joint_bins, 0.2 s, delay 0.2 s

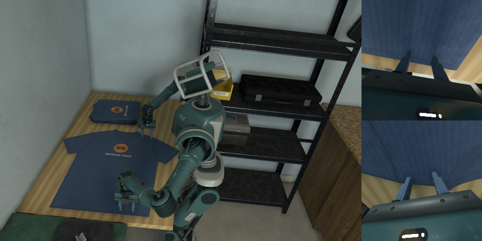R joints 58 73 -87 120 -113 71 -39, 334 -314 820, -1 0 -100, 100 -1 -1, 50. L joints 63 70 -92 119 68 -72 -37, 347 300 824, 0 1 -100, -100 0 0, 50. Torso joints 417. Base. Camera 148 1272 2025, -2 -83 -55, -99 -4 9

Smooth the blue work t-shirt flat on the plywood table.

128 128 128 128 128 128 128 116 128 127 128 127 128 128 128 116 128 128 128 128
